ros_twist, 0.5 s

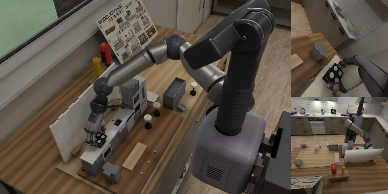R 493 28 154, -1 -1 -100, 1 100 -1, 45, tips 13 10 104, 20 67 105, 5 68 105, -8 36 47. Base. Camera -7 504 993, 37 -62 -69, -88 -48 -4

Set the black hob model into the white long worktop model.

twist: {linear: {x: -0.001, y: -0.002, z: -0.017}, angular: {x: 0.02, y: 0.01, z: 0.02}}
gripper: {position: 0.030}
thumb: {thumb_x: 0.000, thumb_y: 0.000, thumb_z: 0.000}
index: {index_x: 0.000, index_y: 0.000, index_z: 0.000}
middle: {middle_x: 0.000, middle_y: 0.000, middle_z: 0.000}
ring: {ring_x: 0.000, ring_y: 0.000, ring_z: 0.000}
cmd_vel: {linear: {x: 0.000, y: 0.000}, angular: {z: 0.000}}
